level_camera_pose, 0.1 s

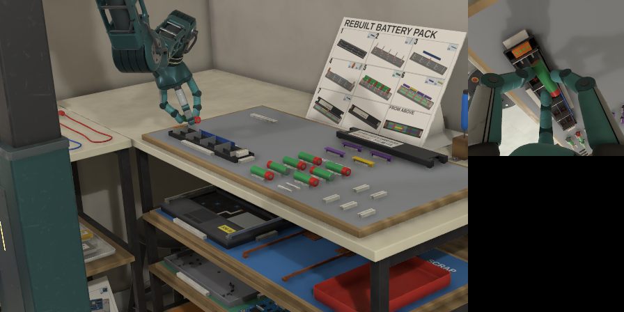R -149 521 1894, 27 96 9, 90 -22 -36, 30, tips 0 -27 153, 14 8 155, -24 14 153. Base. Camera 594, -2 32 95, 100 6 0
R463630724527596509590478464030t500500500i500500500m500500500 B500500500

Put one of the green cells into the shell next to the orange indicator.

R462633724524597508588481457015i490494495m501500500
